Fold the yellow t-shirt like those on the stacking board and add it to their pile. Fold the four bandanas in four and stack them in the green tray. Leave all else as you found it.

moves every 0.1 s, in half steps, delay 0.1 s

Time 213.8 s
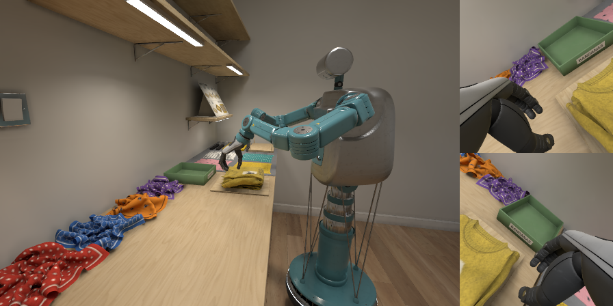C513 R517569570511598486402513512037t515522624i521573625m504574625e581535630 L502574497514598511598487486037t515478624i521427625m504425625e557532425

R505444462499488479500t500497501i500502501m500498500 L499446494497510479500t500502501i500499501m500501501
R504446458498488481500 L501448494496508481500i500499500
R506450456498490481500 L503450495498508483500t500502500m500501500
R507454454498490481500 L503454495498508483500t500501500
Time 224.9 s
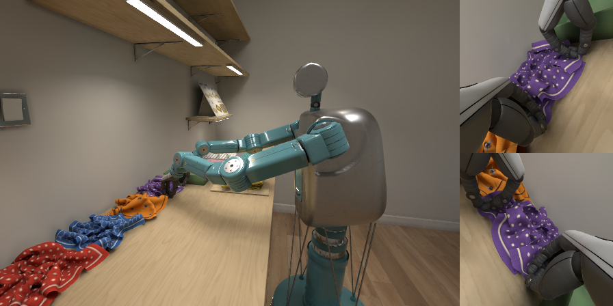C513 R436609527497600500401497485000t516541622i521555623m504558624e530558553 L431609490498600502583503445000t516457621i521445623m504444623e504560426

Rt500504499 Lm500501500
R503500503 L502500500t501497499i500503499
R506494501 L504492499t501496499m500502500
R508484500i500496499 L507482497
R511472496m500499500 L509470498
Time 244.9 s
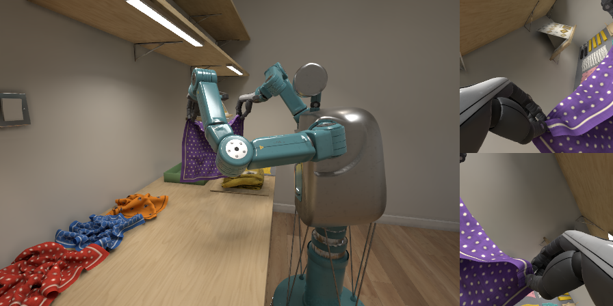C513 R511519508476591535439458567000t516542622i521556624m504557624e554469543 L461519475477591536535542416000t516457623i521444625m504447624e501538396

B499507500
B497517500
R499500496 B495528500
B493538501
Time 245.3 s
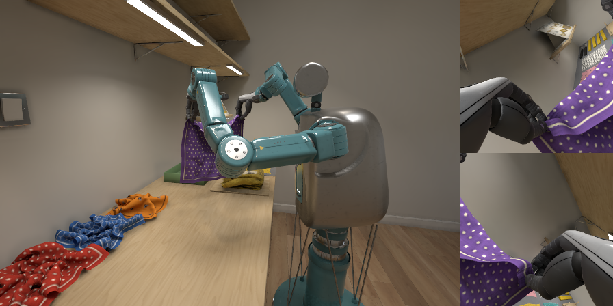C513 R511519504476591535439458567000t516542622i521556624m504557624e554469540 L460519471478591536535542416000t516457623i521444625m504447624e501538392

B491547501
B490555501
B489560501
B488563501
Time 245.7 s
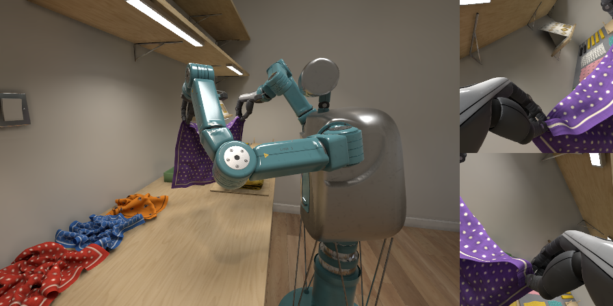C513 R510519481476591535439458567000t516542622i521556624m504557624e553469519 L460519448477591536535542416000t516457623i521444625m504447624e501538372

B488564501
B488563501
B489560501
B490556500
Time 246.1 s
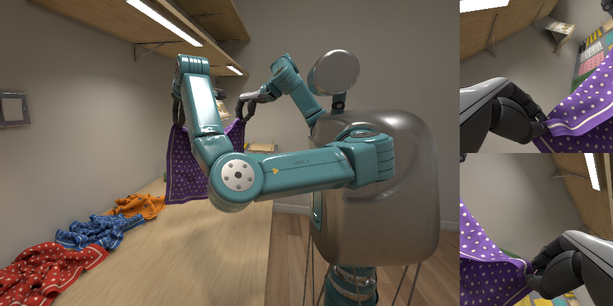C513 R509519452476591535439458567000t516542622i521556624m504557624e553469491 L459519419477591536535542416000t516457623i521444625m504447624e500538343

B491550500
B492541501
B494531501
B496521500
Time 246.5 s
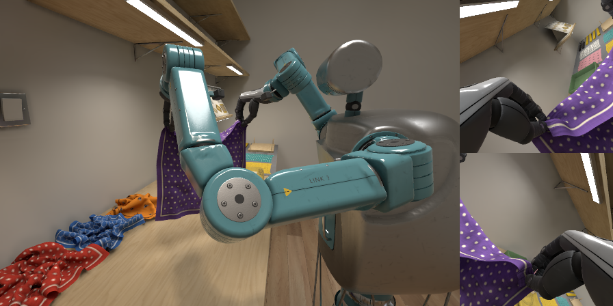C513 R509519431476590535438458566000t516542622i521556624m504557624e552469468 L459519397477590536535542416000t516457623i521444625m504447624e500538320

B498510500
hold
hold
hold
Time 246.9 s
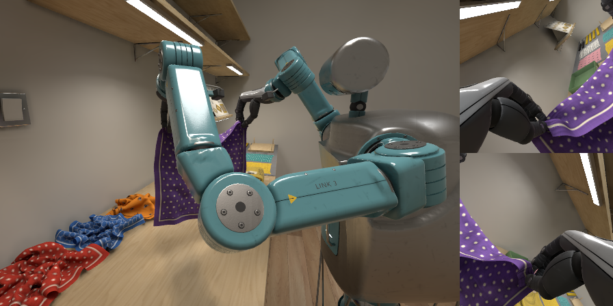C513 R509519427476591535438458567000t516542622i521556624m504557624e552469462 L459519394477591536535542416000t516457623i521444625m504447624e500538314

hold
hold
hold
hold
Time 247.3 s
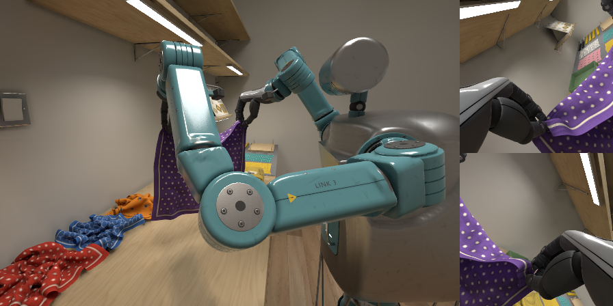C513 R509519427476591535438458567000t516542622i521556624m504557624e552469462 L459519394477591536535542416000t516457623i521444625m504447624e500538315

hold
hold
hold
hold
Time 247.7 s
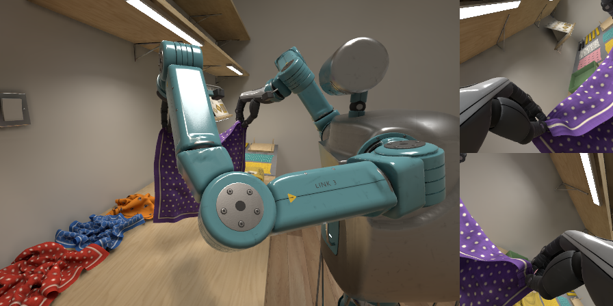C513 R509519427476591535438458567000t516542622i521556624m504557624e552469462 L459519394477591536535542416000t516457623i521444625m504447624e500538315

hold
hold
hold
hold
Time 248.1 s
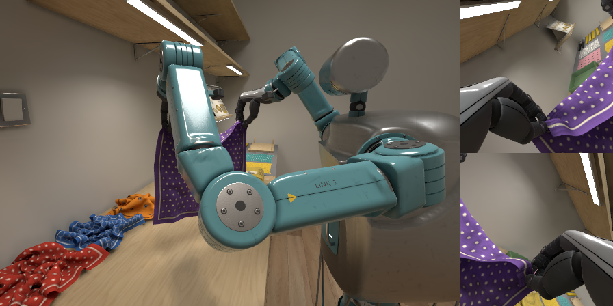C513 R509519427476591535438458567000t516542622i521556624m504557624e552469462 L459519394477591536535542416000t516457623i521444625m504447624e500538314

hold
hold
hold
hold
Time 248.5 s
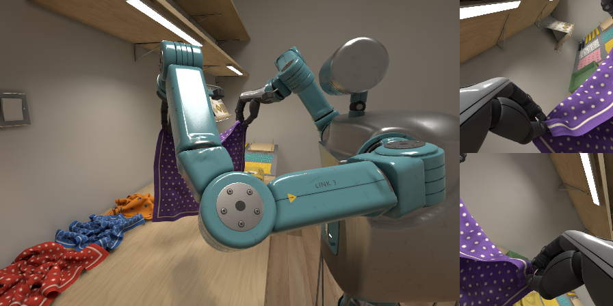C513 R509519427476591535438458567000t516542622i521556624m504557624e552469462 L459519394477591536535542416000t516457623i521444625m504447624e500538314

hold
hold
hold
hold
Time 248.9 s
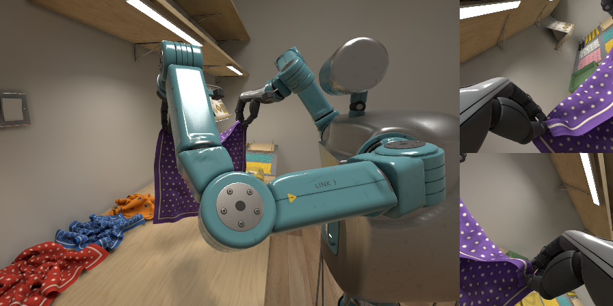C513 R509519427476591535438458567000t516542622i521556624m504557624e552469462 L459519394477591536535542416000t516457623i521444625m504447624e500538314

hold
hold
hold
hold
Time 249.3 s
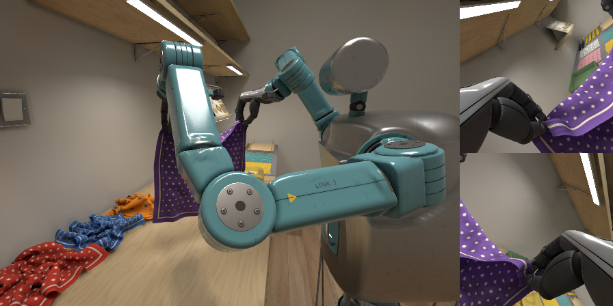C513 R509519427476591535438458567000t516542622i521556624m504557624e552469462 L459519394477591536535542416000t516457623i521444625m504447624e500538315

hold
hold
hold
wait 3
R493500504500498500500 L498500500500498500500
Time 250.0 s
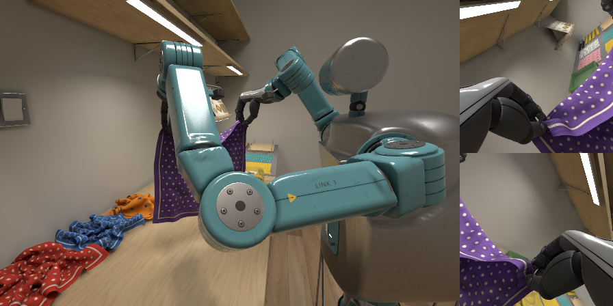C513 R509519427476591535438458567000t516542622i521556624m504557624e552469462 L459519394477591536535542416000t516457623i521444625m504447624e500538314

R486500509500494500500 L494500499500494500500
R475500517500490500500 L488500499500490500500
R466500523500486500500 L484502498500488500500
R456502531500484500500 L480504497500484500500
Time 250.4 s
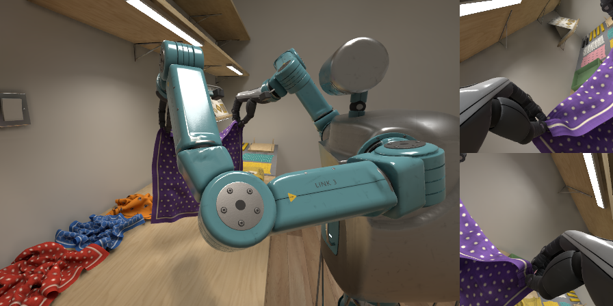C513 R505519430474591534435458563000t516542622i521556624m504557624e552469465 L457519394475591535540542418000t515457623i521444625m504447624e500538314

R448502535500480500500 L478506497500480500500
R447504535500478500500 L476506496500478500500
R447504535500478502500 L476508496500478502500
R445504534500478502500e503520550 L476510496500478502500
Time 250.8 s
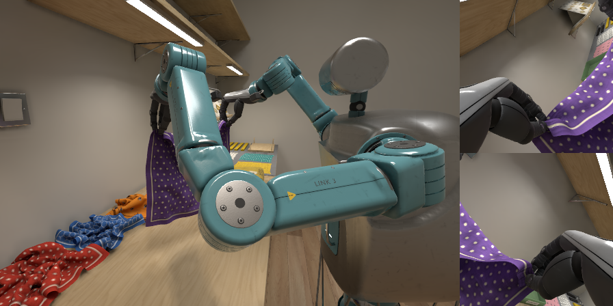C513 R494519436470591530426458553000t516542622i521556624m504557624e551473475 L452520393471591531551542425000t515457623i521444625m504447624e500538315

R445504534500478500500e505520548 L476512498500478500500
R445506532500478500500e501524546 L478512499500478500500
R445508532500478500500e500528545 L478514499500478500500
R443508532500478502500e500528543 L478514499500478500500
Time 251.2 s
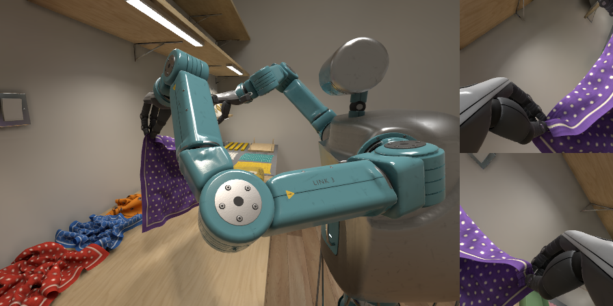C513 R482521443466591525419458541000t516542622i521556624m504557624e551478485 L447522392466591526562542434000t515457623i521444625m504447624e500538315

R443508532500478502500 L478516499498478500500
R443508532500478502500 L478518499498476501500
R443510532500478500500 L476518498500476502500
R442512527498478500500 L477518501500480500500
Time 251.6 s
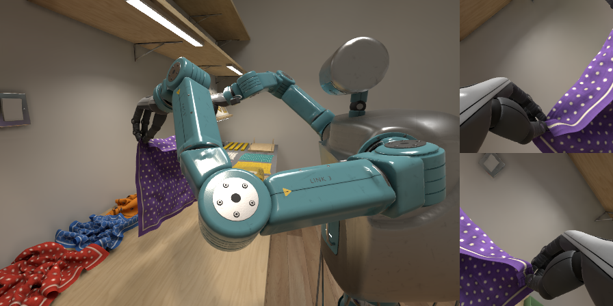C513 R470522449462591519414458528000t516542622i521556624m504557624e551484494 L442526392462591519572542445000t515457623i521444625m504447624e500538317

R443512525498480500500 L477520501500482500500
R442514521500484502500e491524512 L477522501500484500500
R442518519500486502500e487520503 L478524499500486500500
R443522515500486500500 L480526497500486500500
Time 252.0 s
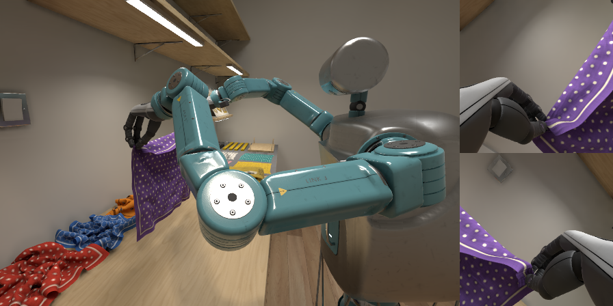C513 R458525454460591514411458517000t516542622i521556624m504557624e549490499 L437530392460591514579542454000t515457623i521444625m504447624e499540320

R445526516500484500500 L482532500500484500500
R462538512500484500500 L489542502500484500500
R482546506498486500500 L500550500499486498500
R509550498499492498500 L517552496499492496500
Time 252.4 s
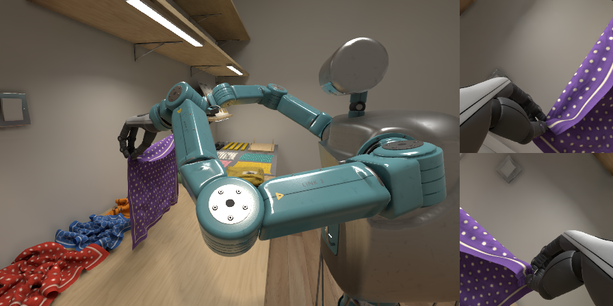C513 R449532457460591509409459507000t516542622i521556624m504557624e545496500 L434538391459591510583541463000t515457623i521445625m504447624e499543321

R530548493499496496500e507510514 L532550493499498494500
R541548491499500494500 L541548491497500493500
R543546492498500491500 L542546489497500493500
R543548494498500491500 L541546491498500491500e514518477
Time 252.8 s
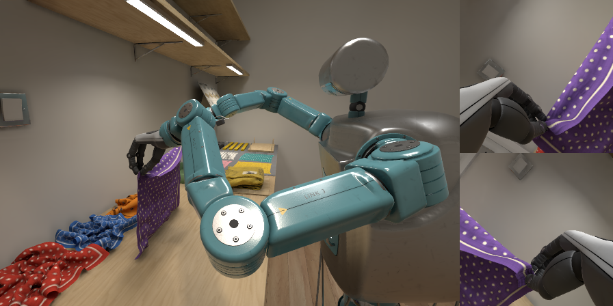C513 R455542455463592507408462504000t516542622i521556624m504557624e546499503 L441548390463593508586537465000t515457623i521445625m504447624e501549318

R541546491498500489500 L541546491498500489500
R544546490498500489500 L543544492496500489500
R544548490496500489500 L543544492497500487500
R545546492496500489500 L541542491498500489500
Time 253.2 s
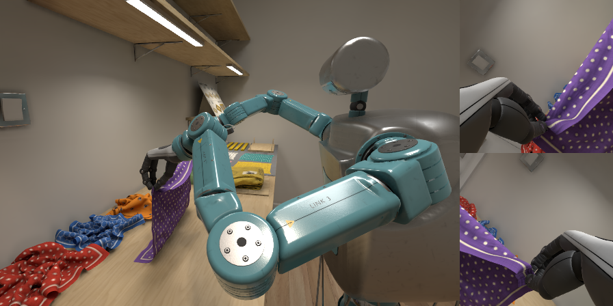C513 R464552453469595506405469505000t516542622i521556624m504557624e548502506 L450558388469595506588531464000t515457623i521445625m504447624e504554314

R545542492499500487500 L543542492498500489500
R545542490499500487500e503506505 L544542490496500489500
R546544488498500489500e503504505 L544540490497500487500
R545544490498500489500 L543540492496500489500
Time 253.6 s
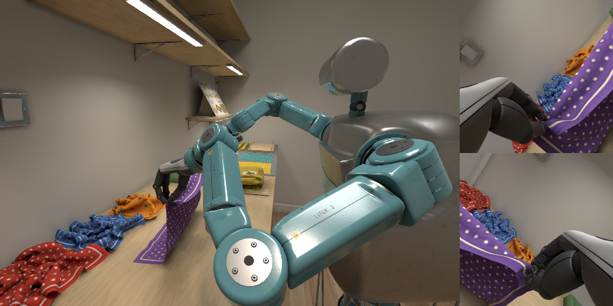C513 R474561451477597504403477505000t516542622i521556624m504557624e549504508 L460567386477597505590523464000t515457623i521445625m504447624e507558311

R545542490496500489500 L543540492498500489500
R545544492496500489500 L541542491498500489500
R543546492499500487500 L539542491498500489500
R544546490499500487500 L539542493496500489500
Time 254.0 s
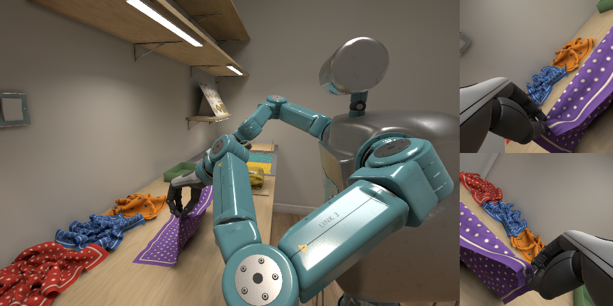C513 R483571450484599503401484506000t516542622i521556624m504557624e549507510 L469575384484599504592516463000t515457623i521445625m504447624e510562308

R544544490496500489500e496512501 L539542493497500487500
R543546492496500489500 L537542492497500487500
R543546492498500489500 L537542492497500487500e514512485
R544546490499500487500 L537540492498500489500
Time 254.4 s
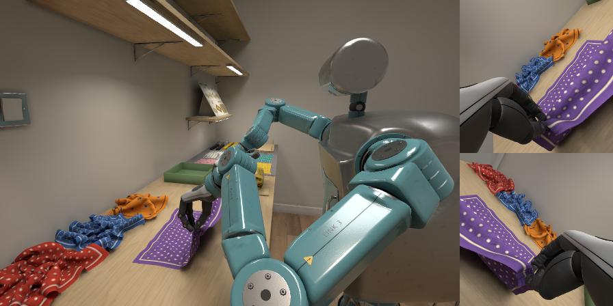C513 R493580448492600501400492506000t516542622i521556624m504557624e549510510 L477584382493600502593507463000t515457623i521445625m504447624e513566306

R544546490499500487500 L537542492498500489500
R541546491496500489500 L537542492496500489500
R543548492496500489500 L537540492496500489500
R543546492498500489500 L537540492499500487500
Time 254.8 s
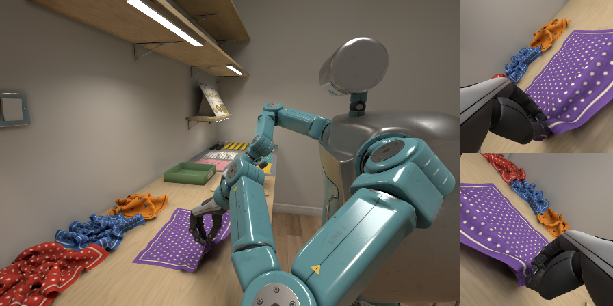C513 R502590446500600499400501506000t516542622i521556624m504557624e547515510 L485593381501600500593499463000t515457623i521445625m504447624e516569303

R545544490499500487500e489520493 L539538493499500487500
R545544490498500489500e489518493 L539536493496500489500
R545542490496500489500 L539534491496500491500
R541536491498500491500 L535530492498500491500
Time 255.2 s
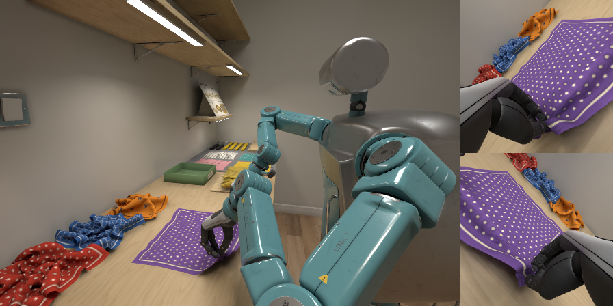C513 R512599444508600498401508506000t516542622i521556624m504557624e545519510 L493601379509600498593491463000t515457623i521445625m504447624e520572301

R535530492497500493500 L530524493500500492500
R528522494499500494500 L524516495499500494500
R519514498 L517510498
R509508498
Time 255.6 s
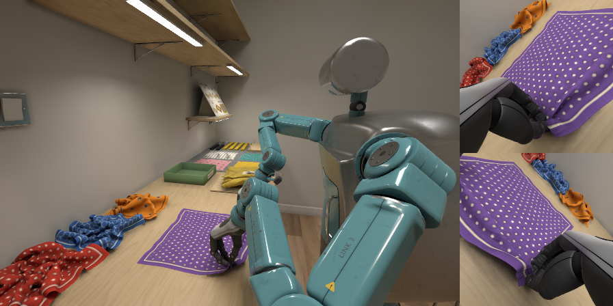C513 R519605442513599497401513506000t516542622i521556624m504557624e544524509 L499605378514599498592487463000t515457623i521445625m504447624e523575300

R502502499 L502502499
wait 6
Lm500502499
Lt501493498i500507497m500501499
Lt500499500i500503499m500499500
Rt500503499i500496499 Lt500507501i500497500m500494501
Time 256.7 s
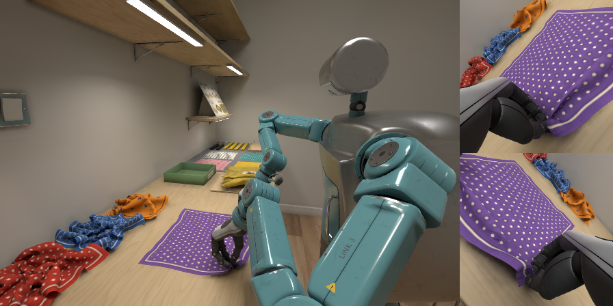C513 R519605442513599497401514506000t516542622i521556624m504557624e544525509 L500605378514599498592486463000t515457623i521445625m504447624e524575299

Rt500498501i500500501m500501501 L500498500t500509501i500496500m500494501
Rt499493502i500503501m500503501 Lt500509501i500495500
Rt499492502i500505501m500504501 Lt500504501i500498500
R500498500t499491502i500507501m500505501 Lt500504500i500497500m500496500
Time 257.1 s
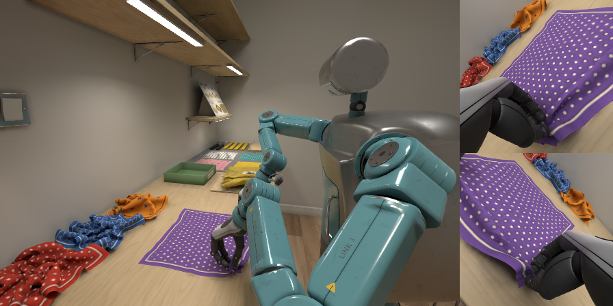C513 R519605442513599497401514506002t516540623i521556625m504558624e544525509 L500605378514599498592486463009t515465624i521441625m504441625e524575299

Rt500496501i500503500m500502500 L500498500t500501500i500499500m500498500
R500496500t500494500i500505500m500504500 L500496500t500505500i500495500m500495500
R500496500t500499500i500501500m500501500 L500496500t500501500i500498500m500499500
R500496500t500494500i500506500m500506500 L500496500t500506500i500494500m500494500
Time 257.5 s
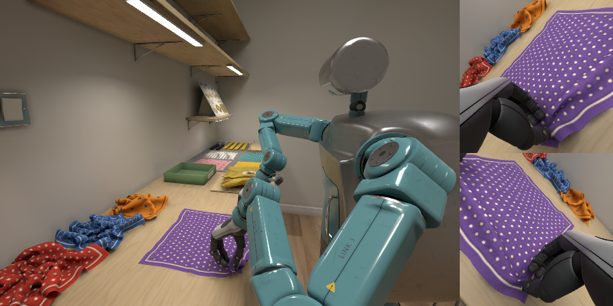C513 R519605442513599497401514506015t515532624i521562625m504562625e544525509 L500605378514599498592486463015t515468624i521438625m504438625e523575299

R500496500t500498500i500501500m500501500 L500496500t500501500i500499500m500499500
R500494500t500493500i500506500m500506500 L500494500t500506500i500494500m500494500
R500494500t500499500i500501500m500501500 L500494500t500501500i500499500m500499500
R500494500t500494500i500506500m500506500 L500492502t500507500i500494500m500494500
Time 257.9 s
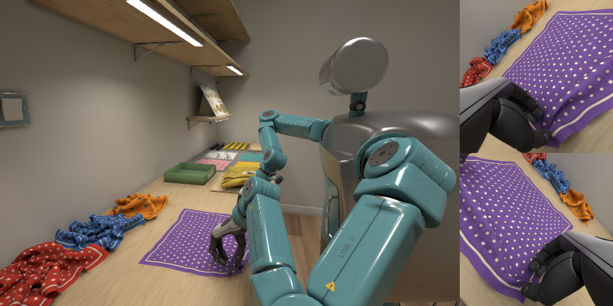C513 R519604442513599497401514506024t515528624i521566625m504566625e544524509 L500604377514599498592486463023t515472624i521434625m504434625e523574300

R500492500t500499500i500501500m500501500 L500492502t500501500i500499500m500499500
R500488500t500493500i500506500m500506500 L500488500t500506500i500494500m500494500
R500484500i500505500m500505500 L500484500t500505500i500495500m500495500
R498472501e507478504 L498474500t500505500
